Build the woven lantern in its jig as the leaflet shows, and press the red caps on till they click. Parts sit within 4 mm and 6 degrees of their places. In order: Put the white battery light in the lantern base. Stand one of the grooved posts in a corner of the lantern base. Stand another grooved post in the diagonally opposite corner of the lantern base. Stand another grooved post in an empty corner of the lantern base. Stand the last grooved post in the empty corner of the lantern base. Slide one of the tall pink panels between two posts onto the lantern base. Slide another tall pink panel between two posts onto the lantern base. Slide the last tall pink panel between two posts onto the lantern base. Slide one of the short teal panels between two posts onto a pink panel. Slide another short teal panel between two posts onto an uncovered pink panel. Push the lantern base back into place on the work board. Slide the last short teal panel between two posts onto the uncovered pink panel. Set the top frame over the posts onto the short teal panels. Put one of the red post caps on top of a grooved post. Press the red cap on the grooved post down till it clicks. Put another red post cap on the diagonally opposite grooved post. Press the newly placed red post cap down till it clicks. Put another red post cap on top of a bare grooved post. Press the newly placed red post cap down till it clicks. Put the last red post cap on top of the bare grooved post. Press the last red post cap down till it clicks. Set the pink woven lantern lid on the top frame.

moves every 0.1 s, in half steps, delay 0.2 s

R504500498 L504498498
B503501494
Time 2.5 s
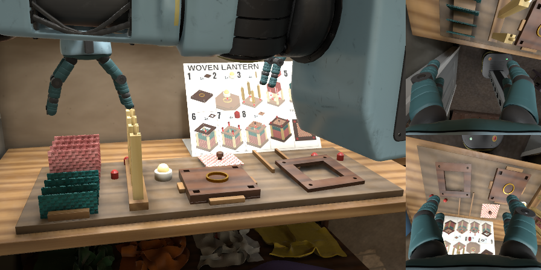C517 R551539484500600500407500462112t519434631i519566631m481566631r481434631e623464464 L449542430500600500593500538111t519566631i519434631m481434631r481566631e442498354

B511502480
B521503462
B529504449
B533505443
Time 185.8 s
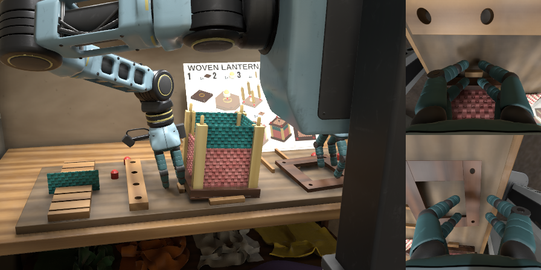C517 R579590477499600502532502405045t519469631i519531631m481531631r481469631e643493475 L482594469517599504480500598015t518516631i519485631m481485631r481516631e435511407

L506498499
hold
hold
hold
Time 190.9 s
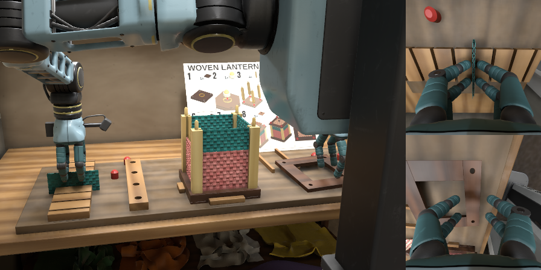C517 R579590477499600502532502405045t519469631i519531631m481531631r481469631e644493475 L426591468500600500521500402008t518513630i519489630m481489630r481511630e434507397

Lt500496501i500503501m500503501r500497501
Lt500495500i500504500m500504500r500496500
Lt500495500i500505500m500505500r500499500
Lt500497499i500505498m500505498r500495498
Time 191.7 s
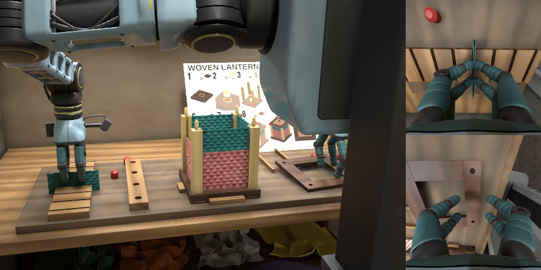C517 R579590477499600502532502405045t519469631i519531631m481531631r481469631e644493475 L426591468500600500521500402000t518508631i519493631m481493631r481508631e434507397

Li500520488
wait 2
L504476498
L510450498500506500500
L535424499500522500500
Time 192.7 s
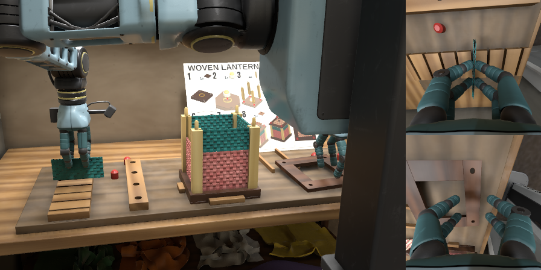C517 R579590477499600502532502405045t519469631i519531631m481531631r481469631e644493475 L430581468500600500511500401000t518508630i519494630m481493631r481507631e434505394

L628410504499586498500
L630412504497586499500
L630412504497586499500
L630412504498586501500
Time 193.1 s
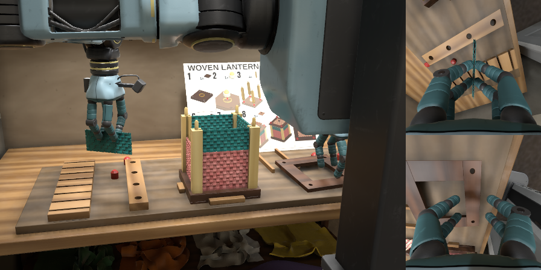C517 R579590477499600502532502405045t519469631i519531631m481531631r481469631e643493475 L450566469499600501467501406000t518508630i519494630m481493631r481507631e433503394

L630412504499586498500e506500574
L628416504499586498500e515498588
L623422504499582498500e520494594
L607440503500572500500e523494588
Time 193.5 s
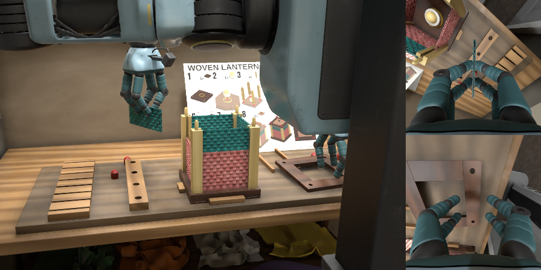C517 R579590477499600502532502405045t519469631i519531631m481531631r481469631e643493475 L470552470499600500427500432000t518508630i519494630m481493631r481507631e434504403

L587462502500558500500
L560494501500540500500
L537520498499524498500
L519524498499512498500
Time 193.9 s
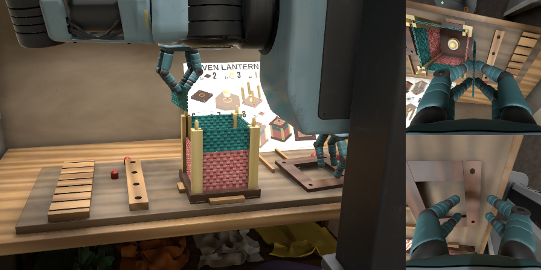C517 R579590477499600502532502405045t519469631i519531631m481531631r481469631e643493475 L488541471499600501405500468000t518508630i519494630m481493631r481507631e437503417

hold
hold
hold
hold
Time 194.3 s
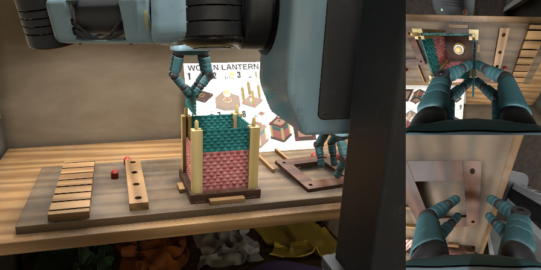C517 R579590477499600502532502405045t519469631i519531631m481531631r481469631e644493475 L493544471500600500402500479000t518508630i519494630m481493631r481507631e438505420

hold
L501500497
Lt500488494
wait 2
L502500499
L502506499
L502510499
L501512497
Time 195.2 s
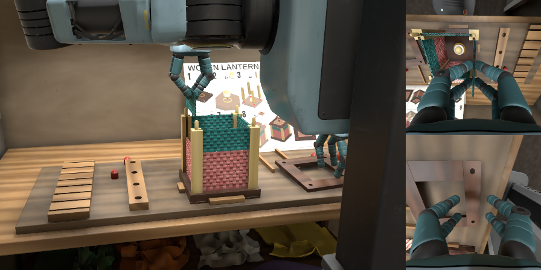C517 R579590477499600502532502405045t519469631i519531631m481531631r481469631e644493475 L493544471500600500402500479000t518508630i519494630m481493631r481507631e438505420

L501512497
L501512497
L502512499
L502512499500498500500
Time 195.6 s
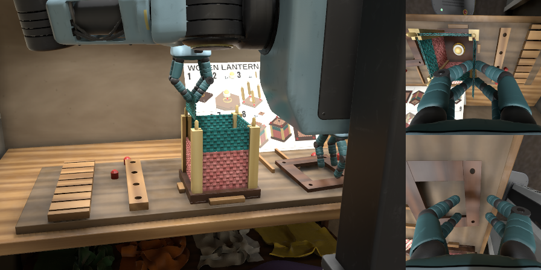C517 R579590477499600502532502405045t519469631i519531631m481531631r481469631e644493475 L493546471500600500402500479000t518508630i519494630m481493631r481507631e438505420

L502512499
L501512497
L501512497
L501512497
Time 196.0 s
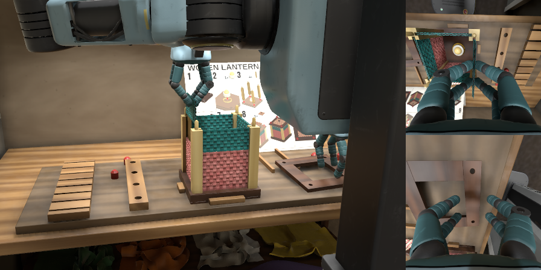C517 R579590477499600502532502405045t519469631i519531631m481531631r481469631e644493475 L493549472500600500402500478000t518508630i519494630m481493631r481507631e438506420

L502512499
L502512499
L501510497
hold
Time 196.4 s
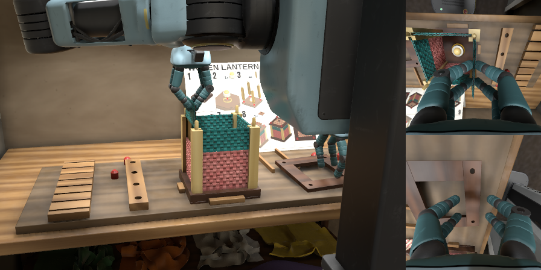C517 R579590477499600502532502405045t519469631i519531631m481531631r481469631e644493475 L493551472500600500402500478000t518508630i519494630m481493631r481507631e438507420

hold
hold
hold
L502516499501500502500
L502534499
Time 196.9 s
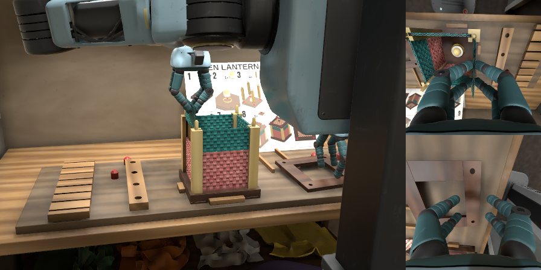C517 R579590477499600502532502405045t519469631i519531631m481531631r481469631e644493475 L493552471500600500402500478000t518508630i519494630m481493631r481507631e438507419

L502550499
L502554499
L501546497
L501532497
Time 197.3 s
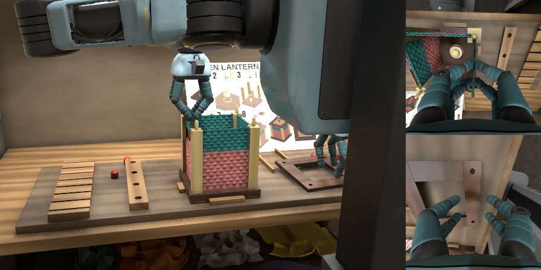C517 R579590477499600502532502405045t519469631i519531631m481531631r481469631e644493475 L493558472500600500402500478000t518508630i519494630m481493631r481507631e438508419

L501518497
L502508499501500502500
hold
hold
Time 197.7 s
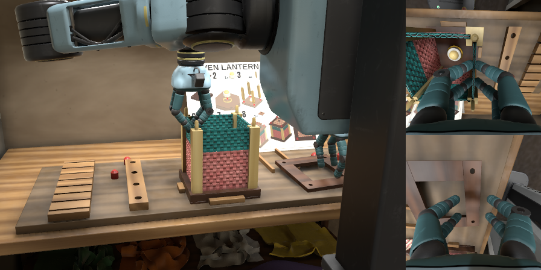C517 R579590477499600502532502405045t519469631i519531631m481531631r481469631e644493475 L493563472500600500402500478000t518508630i519494630m481493631r481507631e438510419

L501498497
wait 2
Lt500491496i500515492m500516491r500483491
Lt500497499i500505498m500506498r500494498
Lt500501500i500499500m500499500r500501500
Lt500503500i500497500m500497500r500503500
Lt500505500i500495500m500495500r500505500
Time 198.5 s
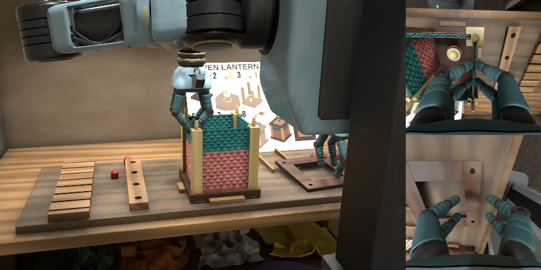C517 R579590477499600502532502405045t519469631i519531631m481531631r481469631e644493475 L493563472499600500402499478000t518509631i519493631m481492631r481508631e438510419

Lt500506500i500492500m500493500r500507500
Li500494500
Lt500502500r500503500
Lr500501500
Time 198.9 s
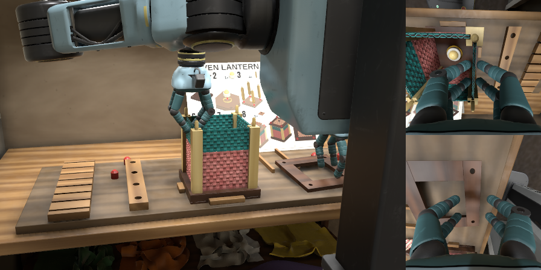C517 R579590477499600502532502405045t519469631i519531631m481531631r481469631e644493475 L493563472499600500402499478011t518514631i519487631m481487631r481513631e438510419

hold
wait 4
R497516499
R496532500e492534506
R496544500e496544506
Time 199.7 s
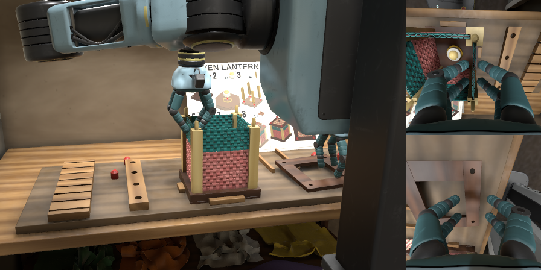C517 R579590477499600502532502405045t519469631i519531631m481531631r481469631e644493475 L493563472499600500402499478014t518515631i519485631m481484631r481515631e438510419

R497542499e495544504
R499530498
hold
hold
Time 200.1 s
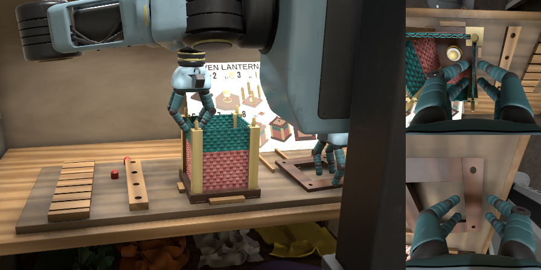C517 R578596477500600502532502405045t519469631i519531631m481531631r481469631e642499476 L493563472499600500402499478014t518515631i519485631m481484631r481515631e438510419

hold
hold
R502502499498500501500
R502506499
R502510499
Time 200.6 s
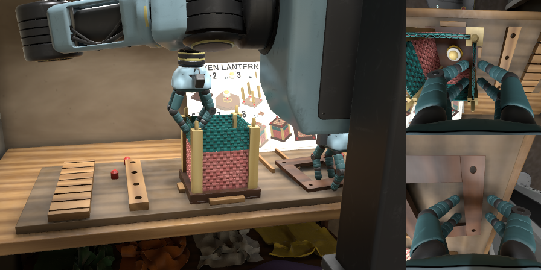C517 R578598477499600502532502405045t519469631i519531631m481531631r481469631e642501477 L493563472499600500402499478014t518515631i519485631m481484631r481515631e438510419

R502512499
R502510499
R502498499
R502498499
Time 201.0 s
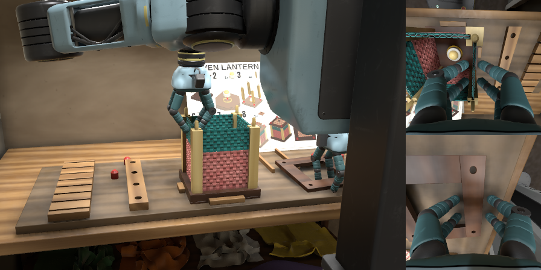C517 R578599477499600501533501405045t519469631i519531631m481531631r481469631e642502477 L493563472499600500402499478014t518515631i519485631m481484631r481515631e438510419

hold
hold
hold
Ri500500501
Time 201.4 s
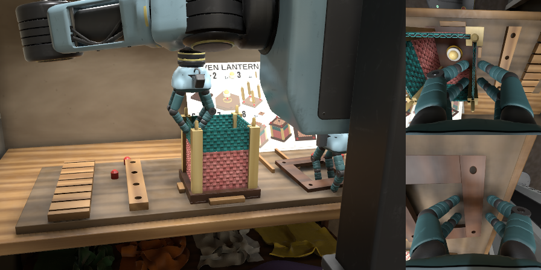C517 R578599477499600501532501405046t519469631i519531631m481531631r481469631e642502477 L493563472499600500402499478014t518515631i519485631m481484631r481515631e438510419

Rt500509500i500491500m500491500r500509500
Rt500504499i500494499m500494499r500506499
Rt500512498i500482496m500482496r500518496
Rt500519494i500471489m500471489r500529489
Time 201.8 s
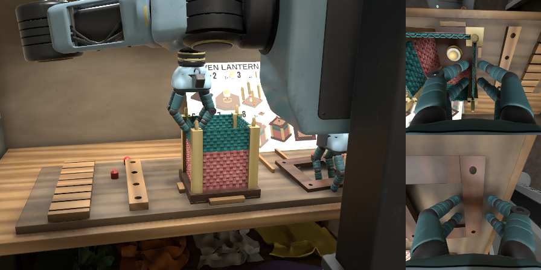C517 R578599477499600501532502405039t519473631i519529631m481528631r481472631e642502476 L493563472499600500402499478014t518515631i519485631m481484631r481515631e438510419

Rt500522492i500468486m500468486r500532486
hold
hold
hold
R499478498t500519493 L501478497
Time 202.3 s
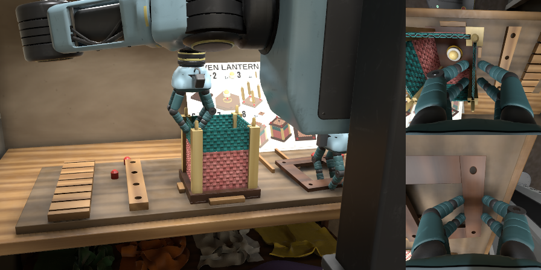C517 R578599477499600502532502405028t519478630i519522630m481522630r481478630e642502476 L493563472499600500402499478014t518515631i519485631m481484631r481515631e438510419

R494452496 L499454498
R477418493 L492432502500494500500
R460394485497502499500 L480424505500484500500t500507500i500493500m500494500r500507500
R441378483497504499500 L459436510500470500500t500508500i500492500m500493500r500508500
R429374480497504499500e454442506 L438460518500456500500
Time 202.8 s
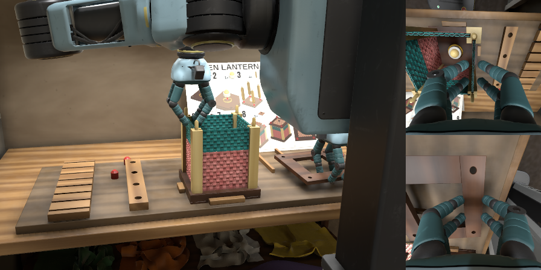C517 R577592477499600501532502405028t519478630i519522630m481522630r481478630e643499476 L493557472499600500403499477014t518515631i519485631m481484631r481515631e438509419

R424372478497504499500e447440505 L424492522500448500500
R420374475497504499500e442442503 L419520525502444499500
R415378473496504500500e435450502 L409550527502436499500
R405388471496504500500e419456500 L400570531501428502500
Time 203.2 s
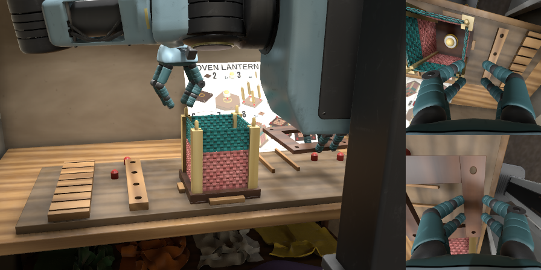C517 R566572474500600500530500405028t519478630i519522630m481522630r481478630e637489477 L484550475499600500410499457029t518523631i519478631m481478631r481523631e437506416

R391408469493504499500e399468501 L394586532501424502500
R376432465493506499500 L392596533501422502500
R366456463493508499500 L392602533503424501500
R362476459496508500500 L393604530503424501500
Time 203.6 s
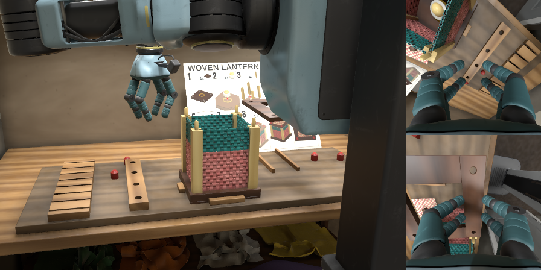C517 R550553470501600498528498404028t519478630i519522630m481522630r481478630e624481477 L468560480500600499433500426030t518523631i519477631m481477631r481523631e436508411

R362488459496508500500 L397600530503428501500
R367494461496506500500 L406592526501432502500
R393502468496506502500 L430580520501450502500
R425510477 L457564511502468504500
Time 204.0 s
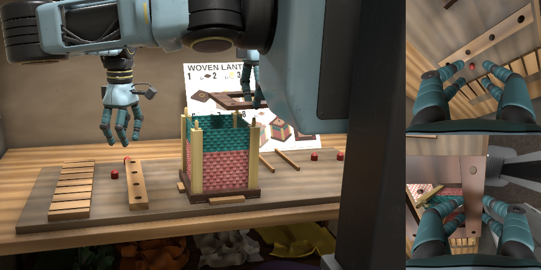C517 R527548464502600494523493403028t519478630i519522630m481522630r481478630e602481475 L450577486501600499471500404030t518523631i519477631m481477631r481523631e436511411

R461512487 L480540505504484503500
hold
hold
hold
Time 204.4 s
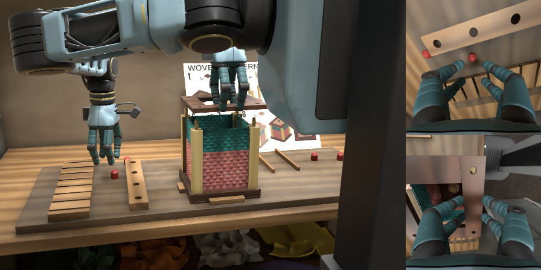C517 R512549460503600491521491403028t519478630i519522630m481522630r481478630e587484470 L440589489500600499493500400030t518523631i519477631m481477631r481523631e437515414

L502500499500500500500
hold
hold
hold
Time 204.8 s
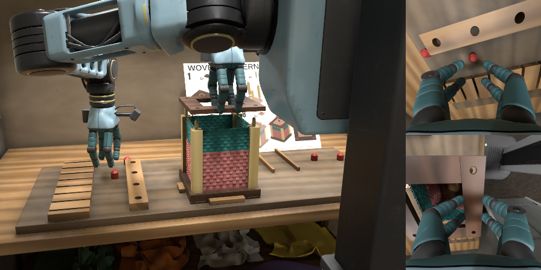C517 R512549460502600492521491403028t519478630i519522630m481522630r481478630e587484470 L440589489500600500494500400030t518523631i519477631m481477631r481523631e437515414

hold
hold
R504498498 L504496498
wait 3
L503498496
hold
hold
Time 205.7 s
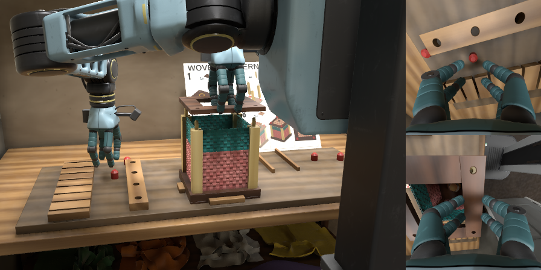C517 R512549460502600492521492403028t519478630i519522630m481522630r481478630e587484470 L440589489500600500494500400030t518523631i519477631m481477631r481523631e437515414

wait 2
R503502496
R503506496
R503510496503500501500
R504512498504500500500
R504514498
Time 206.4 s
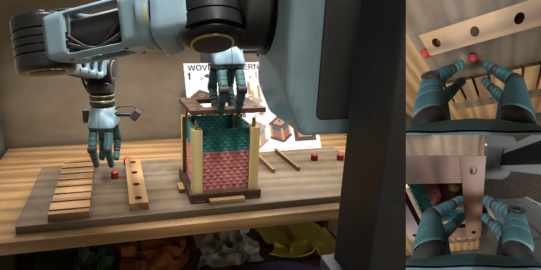C517 R512550460502600492521492403028t519478630i519522630m481522630r481478630e587484470 L440589489500600500494500400030t518523631i519477631m481477631r481523631e437515414

R501514497504502500500
R501512497
R501512497
R504512498
